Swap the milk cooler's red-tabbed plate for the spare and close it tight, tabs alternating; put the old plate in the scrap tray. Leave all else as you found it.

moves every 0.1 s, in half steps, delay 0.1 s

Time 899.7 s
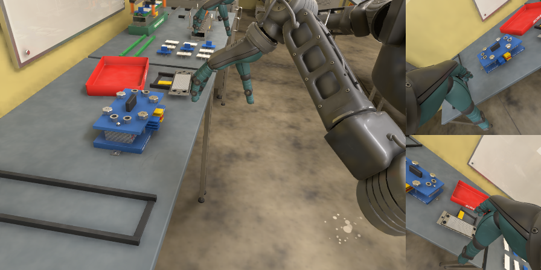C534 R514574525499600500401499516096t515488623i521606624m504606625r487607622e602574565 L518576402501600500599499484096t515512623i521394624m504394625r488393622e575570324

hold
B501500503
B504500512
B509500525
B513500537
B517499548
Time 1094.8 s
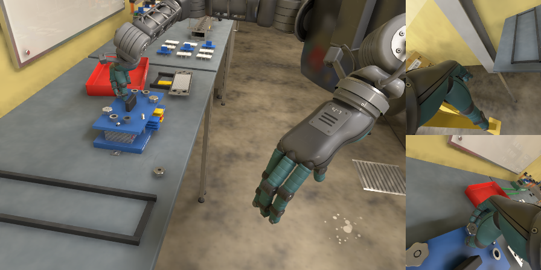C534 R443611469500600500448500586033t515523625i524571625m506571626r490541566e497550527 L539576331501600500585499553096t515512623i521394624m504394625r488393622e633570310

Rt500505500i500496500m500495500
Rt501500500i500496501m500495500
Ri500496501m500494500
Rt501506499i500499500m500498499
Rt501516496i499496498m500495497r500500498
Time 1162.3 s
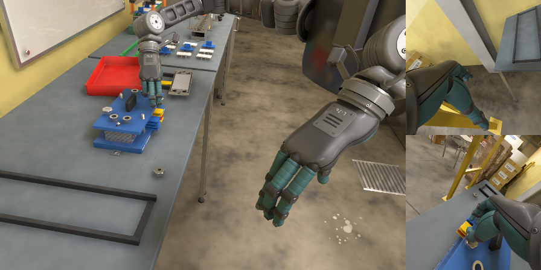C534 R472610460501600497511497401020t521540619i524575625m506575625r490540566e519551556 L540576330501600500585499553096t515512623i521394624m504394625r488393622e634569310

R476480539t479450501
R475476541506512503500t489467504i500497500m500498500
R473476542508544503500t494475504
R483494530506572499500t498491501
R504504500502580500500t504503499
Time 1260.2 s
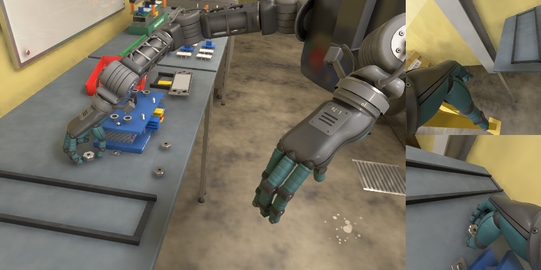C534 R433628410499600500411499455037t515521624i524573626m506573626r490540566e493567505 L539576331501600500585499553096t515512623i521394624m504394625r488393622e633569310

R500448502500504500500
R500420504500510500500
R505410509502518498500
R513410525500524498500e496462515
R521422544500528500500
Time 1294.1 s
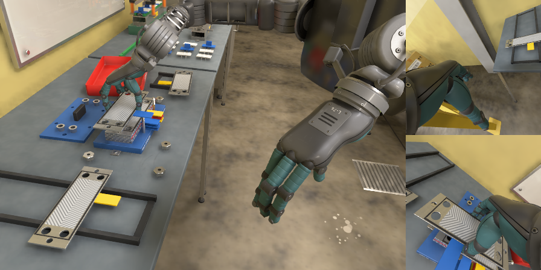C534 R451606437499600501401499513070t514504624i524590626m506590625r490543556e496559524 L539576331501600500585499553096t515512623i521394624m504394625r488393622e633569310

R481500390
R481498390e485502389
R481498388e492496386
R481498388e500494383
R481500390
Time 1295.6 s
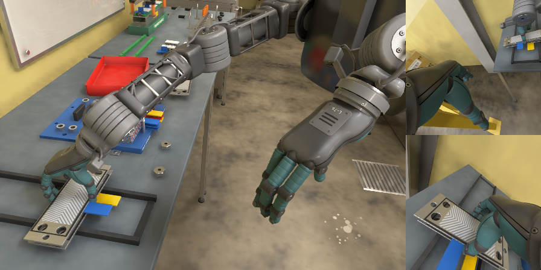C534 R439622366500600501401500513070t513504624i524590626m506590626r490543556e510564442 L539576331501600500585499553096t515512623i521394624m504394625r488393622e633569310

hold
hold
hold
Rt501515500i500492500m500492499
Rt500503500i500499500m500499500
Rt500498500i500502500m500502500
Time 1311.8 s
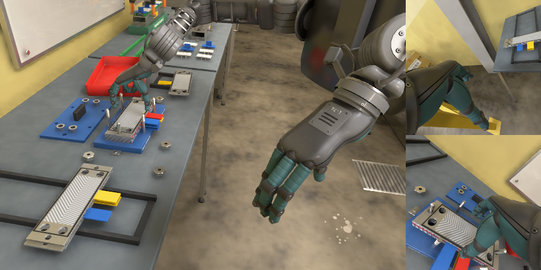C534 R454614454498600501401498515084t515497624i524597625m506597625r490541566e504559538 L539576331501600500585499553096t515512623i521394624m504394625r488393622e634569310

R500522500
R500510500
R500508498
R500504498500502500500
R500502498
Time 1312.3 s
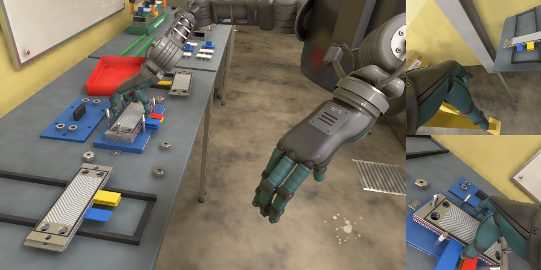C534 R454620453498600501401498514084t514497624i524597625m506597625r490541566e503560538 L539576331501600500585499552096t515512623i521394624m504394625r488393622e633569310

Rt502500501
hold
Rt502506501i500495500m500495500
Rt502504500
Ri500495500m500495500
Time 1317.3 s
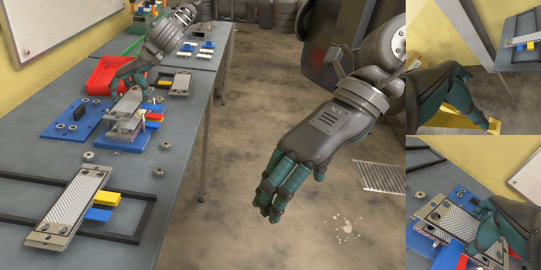C534 R454608454498600498401498515070t513505624i524590625m506590625r490543556e505557540 L539576331501600500585499553096t515512623i521394624m504394625r487393622e633569310

R491486443502500500500
R486488413
R481496395e457510406
R481498390e459506394
R481498390502500500500e467506391
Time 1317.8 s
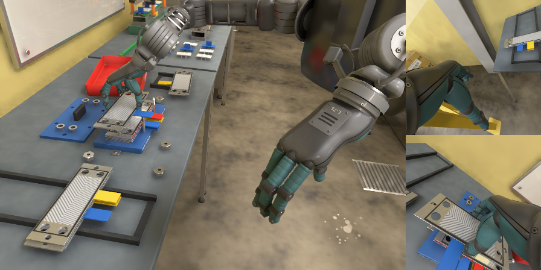C534 R451606437498600499401499515070t513505624i524590625m506590625r490543556e497560524 L539576331501600500585499553096t515512623i521394624m504394625r488393622e633569310

R483500389e475504388
R483498389
R481500391
R481500391502498500500
R481498390
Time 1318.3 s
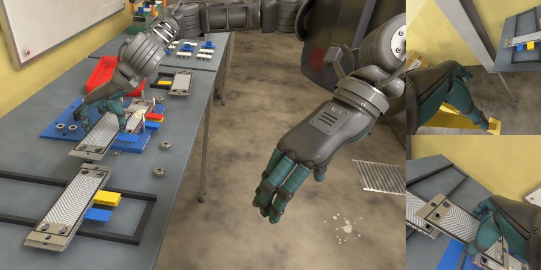C534 R446606408499600500401499515070t513505624i524590625m506590625r490543556e491561495 L539576331501600500585499553096t515512623i521394624m504394625r488393622e633569310

R481498388500500502500
R481500390
R481506393500500502500
R483524407
R485542421
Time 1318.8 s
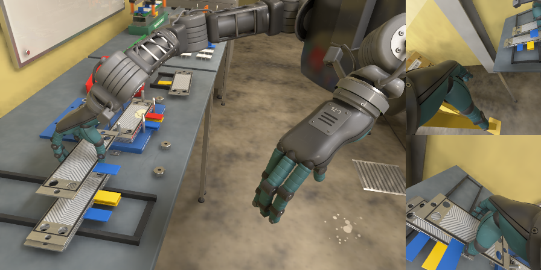C534 R441607379500600502401500515070t513505624i524590625m506590625r490543556e497560462 L539576331501600500585499553096t515512623i521394624m504394625r488393622e633569310

R490554447
R494558470
R495552491
R496536498
R496518500
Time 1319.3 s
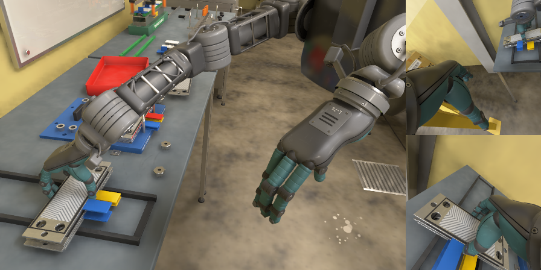C534 R440620366500600502401500514070t513505624i524590625m506590625r490543556e510563441 L539576331501600500585499553096t515512623i521394624m504394625r488393622e633569310

hold
hold
R500500500
Rt502523498i499489500m500489499
Rt501511500i500495500m500495500
R500500500t500499500i500501500m500501500
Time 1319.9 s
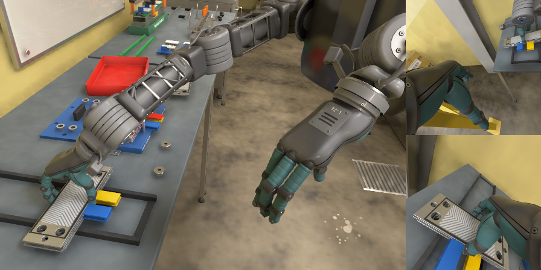C534 R439622366499600502401499514071t513505624i524591625m506590625r490543556e511564441 L539576331501600500585499553096t515512623i521394624m504394625r488393622e633569310

Rt500497500i500503500m500503500
Rt500496500i500504500m500504500
Rt501493500i500506500m500506500r500499503
Ri500503500m500503500r500499505
Rt502497500r500499505
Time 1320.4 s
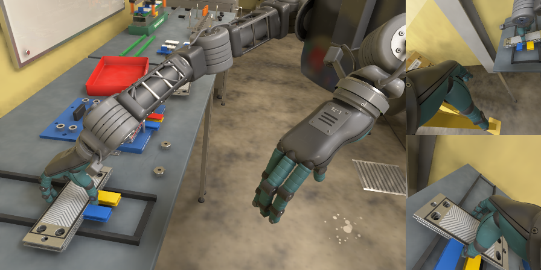C534 R439623366499600502401499514083t513498624i524597625m506596625r490543557e511564441 L539576331501600500585499553096t515512623i521394624m504394625r488393622e633569310

Rr500499505
Rr500499505
R500498502r500499504
Rr500499503
hold
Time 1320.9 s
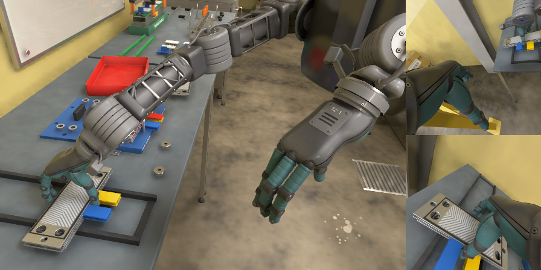C534 R439622367499600501401499514085t515497624i524597625m506596625r490541565e511564441 L539576331501600500585499553096t515512623i521394624m504394625r488393622e634569310

hold
R502470502
R501440510e469474528
R502426532e449470560
R507430556e438472588
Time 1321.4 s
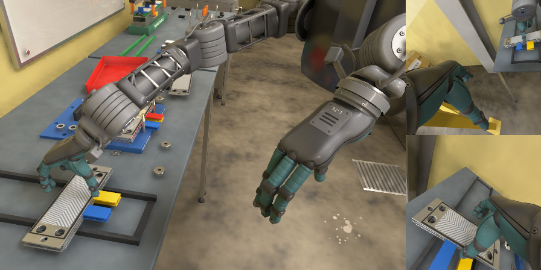C534 R440614368499600501401499514085t515497624i524597625m506596625r490540566e508561445 L539576331501600500585499552096t515512623i521394624m504394625r488393622e634569310

R514450583e437488612
R518472601502500498500
R519490609
R519498609
R519502609
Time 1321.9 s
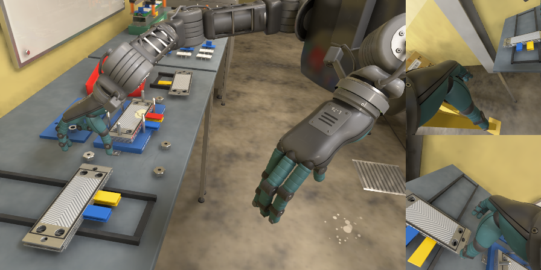C534 R443604391499600501401498514085t515497624i524597625m506596625r490540566e493559473 L539576331501600500585499552096t515512623i521394624m504394625r488393622e634569310

R519504609e489500612
R519502609
R517500609
R517500609500502498500
R519502609
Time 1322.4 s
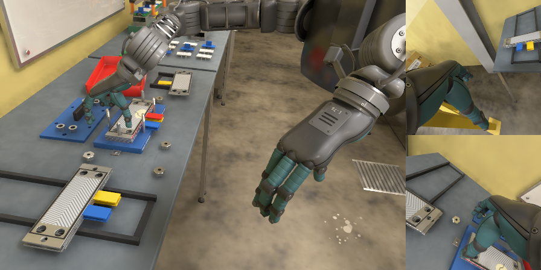C534 R448604420498600501401498514085t515497624i524597625m506596625r490540566e491560504 L539576331500600500585499552096t515512623i521394624m504394625r488393622e633569310

R519500607500500500500
R517500605500500500500
R516502597e539484594
R514500583e538478578
R511502557e528486553
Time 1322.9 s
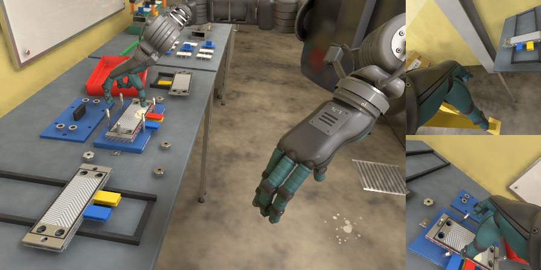C534 R453604447498600501401498515085t515497624i524597625m506596625r490540566e499558531 L539576331501600500585499552096t515512623i521394624m504394625r488393622e633569310

R506506534
R502504514
hold
hold
R500516500
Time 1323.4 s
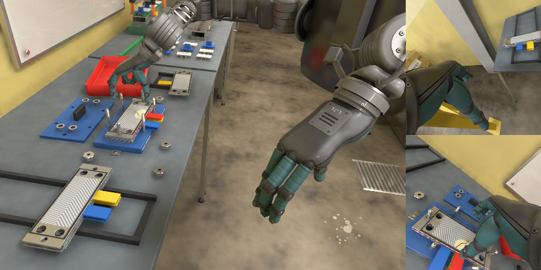C534 R454605454498600501401498515085t515497624i524597625m506596625r490540566e504556539 L539576331501600500585499553096t515512623i521394624m504394625r488393622e633569310

R500532498
R500550496
R500558496500500502500
R500550498
R500534498
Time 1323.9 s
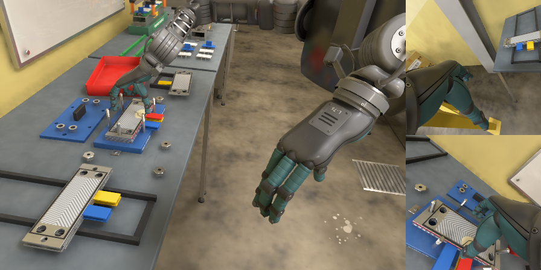C534 R454616453498600501401498515085t515497624i524597625m506596625r490540566e503559538 L539576331501600500585499553096t515512623i521394624m504394625r488393622e633569310

R500522500
R500516500
R500512500
R500508502
Rt500501500
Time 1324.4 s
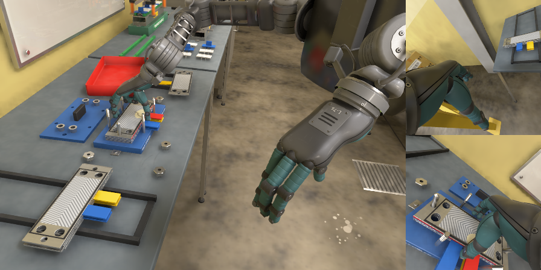C534 R453621453498600501401498515085t514497624i524597625m506596625r490540566e503561537 L539576331501600500585499552096t515512623i521394624m504394625r488393622e633569310

hold
R500502500
Rt501506500i500494500m500495500
hold
R500500500t501506500i500494500m500495500
Rt500507500i500494500m500495500
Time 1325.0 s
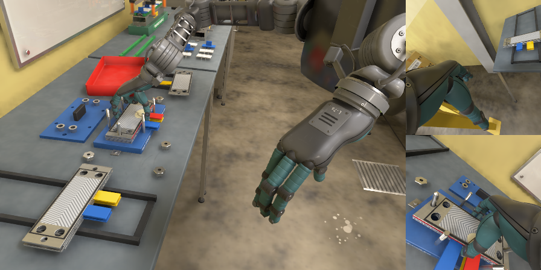C534 R454621454498600501401498515076t515501624i524592625m506592625r490540566e503561537 L539576331501600500585499553096t515512623i521394624m504394625r488393622e633569310

Rt500507500i500499500m500495500
Rt500503500i500499500m500499500
Rt501511501i499494501m500496500r500500499
Rt501520500i499489500m500492499r500500497
Rt502526499i499486500m500488499
Ri499487500r500500497
Rt502526498i499487500m500488499r500500497
hold
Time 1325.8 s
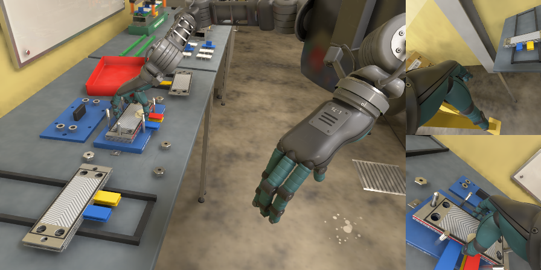C534 R454621454498600501401498515070t515504624i524589625m506590625r490540563e503561537 L539576331501600500585499553096t515512623i521394624m504394625r488393622e633569310

Rr500500497
hold
R500498500r500501497
R498494498500502500500
R498490498
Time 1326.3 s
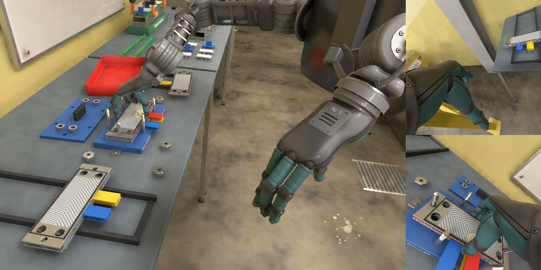C534 R454621454498600501401498515070t515504624i524590625m507590625r490541558e503561537 L539576331501600500585499553096t515512623i521394624m504394625r488393622e633569310

R500486498t501526498r500501498
R500490500
hold
hold
hold
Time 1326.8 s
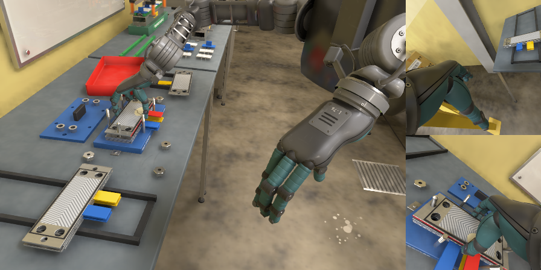C534 R453619453498600501401498516070t515504624i524590625m507590625r490542556e503561537 L539576331501600500585499553096t515512623i521394624m504394625r488393622e633569310

R500492500
R500486500
R500482500502500500500
R500482500
R500488500
hold
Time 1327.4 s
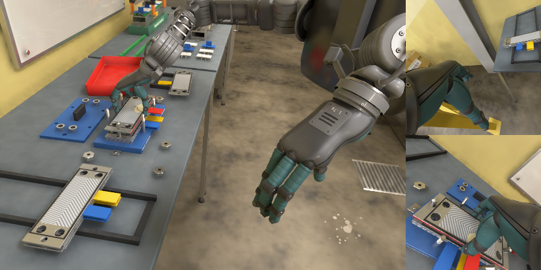C534 R453616453498600502401498516070t515504624i524590625m507590625r490542556e503560537 L539576331501600500585499553096t515512623i521394624m504394625r488393622e633569310

hold
hold
R500492500
R502486500
R502482500
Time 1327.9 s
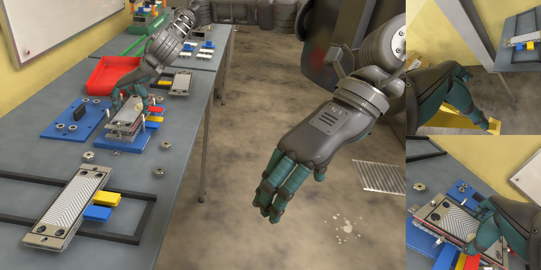C534 R454614454498600502401498516070t515504624i524590625m507590625r490542556e503560537 L539576331501600500585499553096t515512623i521394624m504394625r488393622e633569310

R500484500
hold
hold
hold
R498494498
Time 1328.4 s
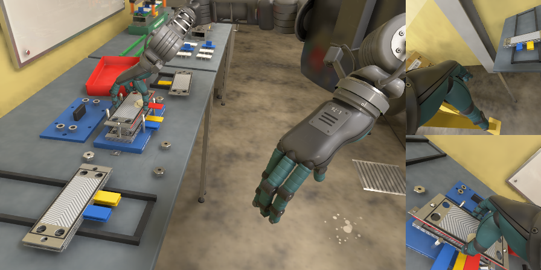C534 R454612454498600502401498516070t515504624i524590625m507590625r490542556e503559538 L539576331501600500585499553096t515512623i521394624m504394625r488393622e633569310

R498488498502500498500
R498484498
R500486500502500500500
R500488500
R500488500
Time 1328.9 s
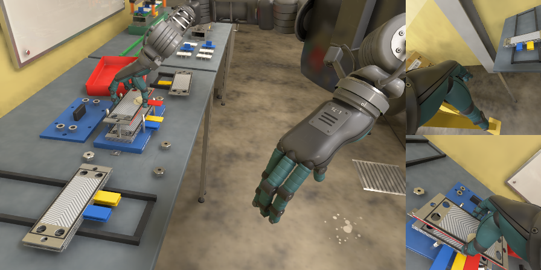C534 R454609453499600503401498516070t515504624i524590625m507590625r490542556e503558537 L539576331501600500585499553096t515512623i521394624m504394625r488393622e633569310

R500492498
hold
hold
hold
R491492525
R480486553500498500500
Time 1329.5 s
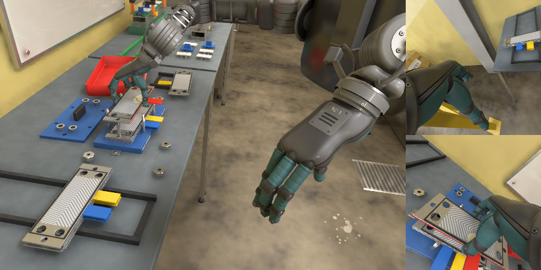C534 R454608453499600503401498516070t515504624i524590625m507590625r490542556e503558537 L539576331501600500585499553096t515512623i521394624m504394625r488393622e633569310

R472488582500496500500
R467496597498494500500
R464498603498492500500
R462498603498492500500
R462498601498492500500
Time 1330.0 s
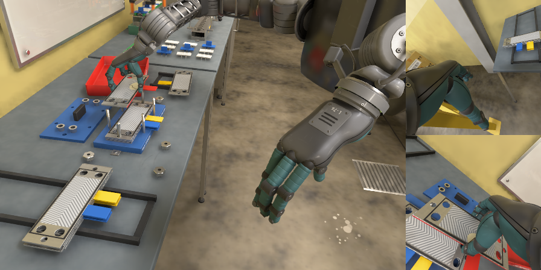C534 R446606474498600503401498512070t515504624i524590625m507590625r490542556e514553552 L539576331501600500585499552096t515512623i521394624m504394625r488393622e633569310

R462498601500492500500
R464500603500492500500
R464500603498492500500
R462498603498492500500
R462498603500492500500e531492521
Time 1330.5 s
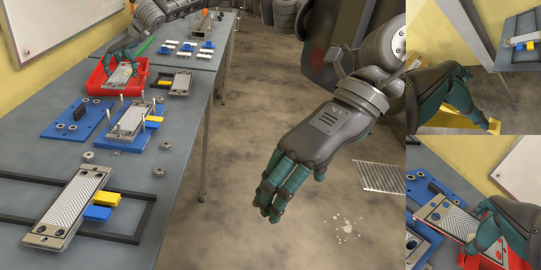C534 R436606501499600502400499504070t515504624i524590625m507590625r490542556e528548563 L539576331501600500585499552096t515512623i521394624m504394625r488393622e633569310

R462498603500492500500e526498515
R462500601500492500500
R464508601500494500500
R467520595500494502500
R475548574
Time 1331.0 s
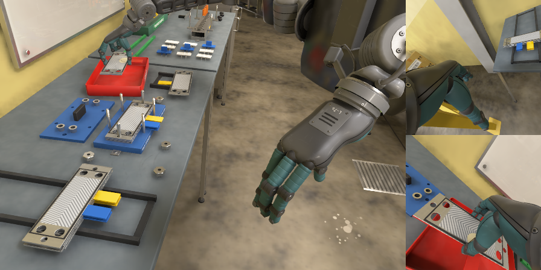C534 R426607528499600501400500496070t515504624i524590625m507590625r490542556e533546566 L539576331501600500585499552096t515512623i521394624m504394625r488393622e634569310

R483572546500496500500
R492576521
R497564506
R500546500t502525498i500487500m498488499r499501500
R502528500
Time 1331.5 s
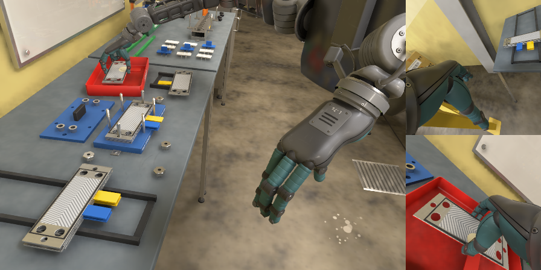C534 R422623540499600501400500493070t515504624i524590625m507590625r490542556e530548564 L539576331501600500585499553096t515512623i521394624m504394625r488393622e633569310

R500512500
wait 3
R500500500
Rt501519499i500490500m500491499
Rt500506500i500497500m500497500
Rt500499500i500501500m500501500
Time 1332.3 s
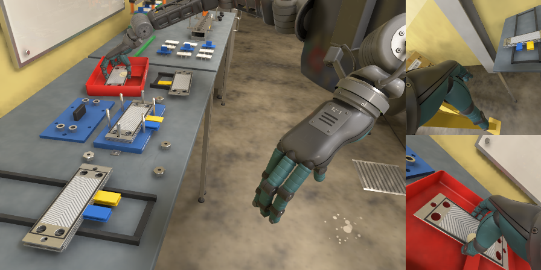C534 R422627540499600501400499493070t515504624i524590625m505590625r489543556e529548564 L539576331501600500585499552096t515512623i521394624m504394625r488393622e633569310

Rt500497500i500503500m500503500
Rt500496500i500505500m500505500
Rt500494500i500506500m500507500r500498504
Rt500496500i500504500m501504500r501497506
Rr501498507
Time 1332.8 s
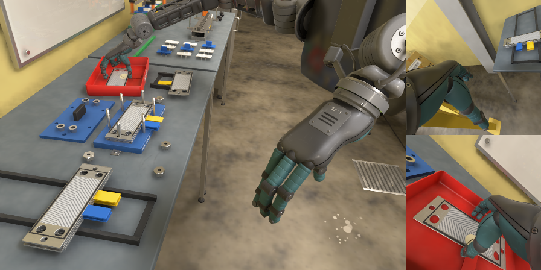C534 R422627540499600501400499493081t515499624i524595625m505595626r489543556e529548564 L539576331501600500585499553096t515512623i521394624m504394625r488393622e633569310

Rr500499506
R500500498t500501500r500500504
R500498498r500500503
hold
hold
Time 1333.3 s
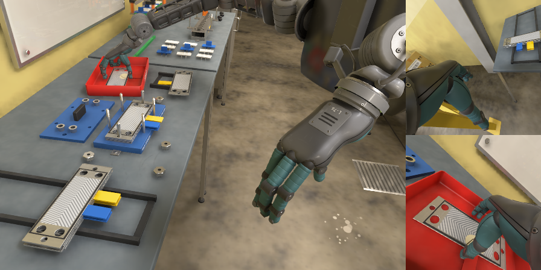C534 R422627539499600501400499493084t515497624i524597625m506597626r490540565e529548564 L539576331501600500585499553096t515512623i521394624m504394625r488393622e633569310

hold
R504472500500492500500
R512446499500478500500
R528442499500458500500
R544452497498442500500e539496522
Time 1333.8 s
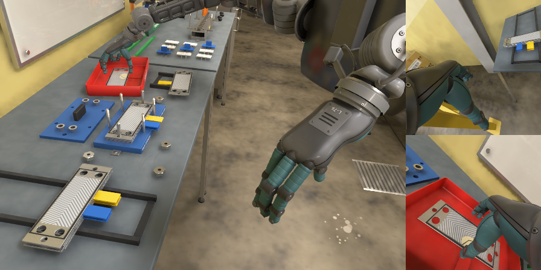C534 R424620539499600502402499482084t515497624i524597625m506597626r490540566e532547565 L539576331501600500585499552096t515512623i521394624m504394625r488393622e633569310

R554468496498432500500
R558484493498426498500
R560496493500422498500
R558500493500420498500
R556500495500420498500
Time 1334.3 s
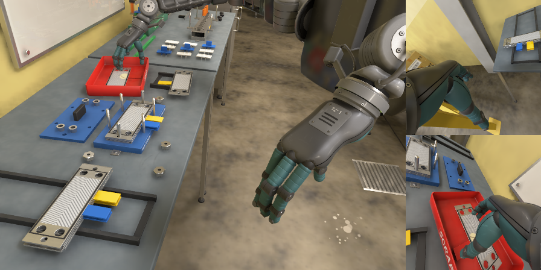C534 R439614538499600501432500426084t515497624i524597625m506597626r490540566e540547569 L539576331501600500585499552096t515512623i521394624m504394625r488393622e634569310

R554500496498420498500
R554500494500420498500
R554502494500420498500
R552502494500420498500
R552502496502418498500
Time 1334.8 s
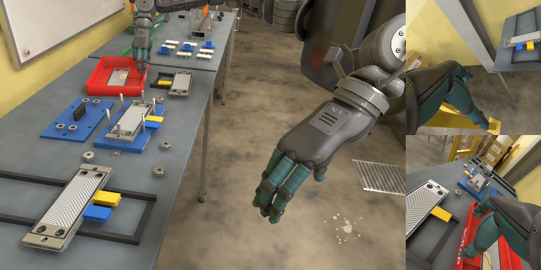C534 R453614537499600500499500400084t515497624i524597625m506597626r490540566e537548568 L539576331501600500585499553096t515512623i521394624m504394625r488393622e634569310

R554502496502418498500
R556502495502420498500
R556502495502420498500
R558502495502420498500
R562502495502420500500
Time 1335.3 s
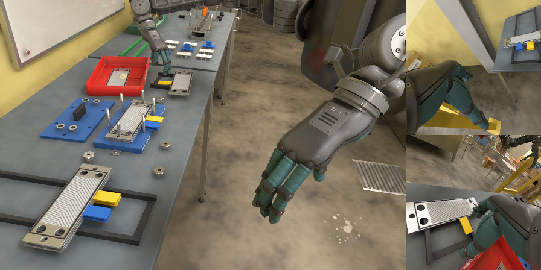C534 R467614535499600500567501425084t515497624i524597625m506597626r490540566e533548566 L539576331501600500585499553096t515512623i521394624m504394625r488393622e633569310

R566500494502420500500e513500509
R568502494502424500500e520502512
R568506494500430498500e524500511
R554512496500446498500
R532518498500466500500
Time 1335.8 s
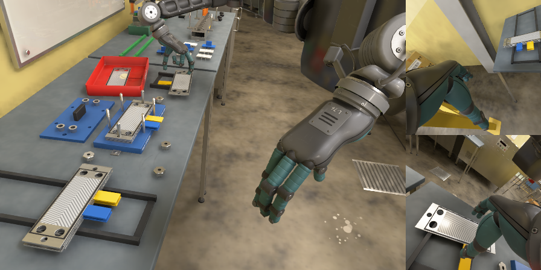C534 R484615534498600500599502485084t515497624i524597625m506597626r490540566e538548568 L539576331501600500585499552096t515512623i521394624m504394625r488393622e633569310

R512516501500484500500
R504508500
R500502498500498500500
hold
hold
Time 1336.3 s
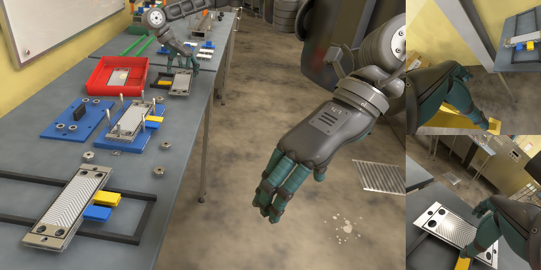C534 R487617534498600501600502497084t515497624i524597625m506597626r490540566e539548569 L539576331501600500585499552096t515512623i521394624m504394625r488393622e633569310

R498510502500500498500
R498524504
R498532504498498498500
R498532504
R498528504
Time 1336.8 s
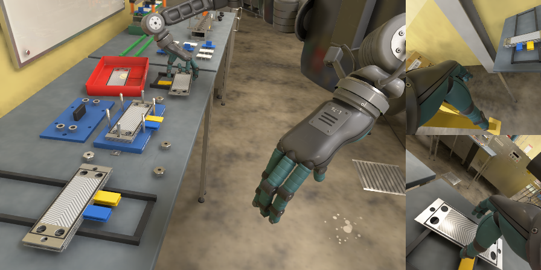C534 R487622534500600499600500498084t515497624i524597625m506597626r490540566e538548568 L539576331501600500585499553096t515512623i521394624m504394625r488393622e633569310

R500520502
R500514500
R500510500
hold
R500502498
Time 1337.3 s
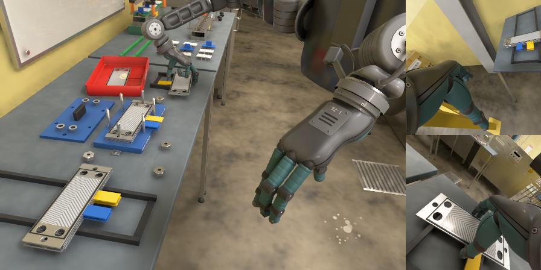C534 R487627534500600499600500498084t515497624i524597625m506597626r490540566e536548567 L539576331501600500585499553096t515512623i521394624m504394625r488393622e633569310

R500500496t500506500i499495500m500496500
hold
Rt500506500i500495500m500496500
Rt500505500i500495500m500495500
Rt500501500i500499500m500495500
Ri500499500m500500499
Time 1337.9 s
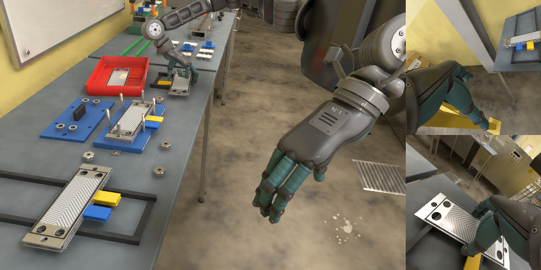C534 R487627534500600499600500498073t515503624i524591625m506592626r490540566e536548567 L539576331501600500585499553096t515512623i521394624m504394625r488393622e633569310

Rt500511501i500495501m500497500r500500499
Rt501521500i499490501m500493500r500500497
Rt501526498i499487500m500489499
Rm500488499r500500497
Rr500500497
hold
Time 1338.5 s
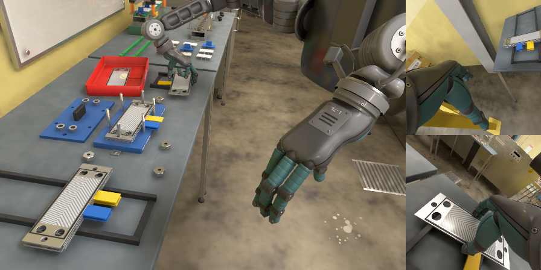C534 R487627534499600499600500498070t515505624i524591625m507591625r490540563e536548567 L539576331501600500585499553096t515512623i521394624m504394625r488393622e633569310

Rr500500497
hold
R500496500r500501497
R500492500
R500486500
R500482500r500501498
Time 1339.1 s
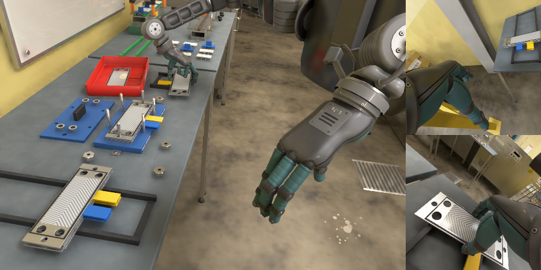C534 R487626534499600499600500498070t515505624i524591625m507591625r490541558e536548567 L539576331501600500585499553096t515512623i521394624m504394625r488393622e633569310

R500476500
R500474500
R500484500
hold
hold
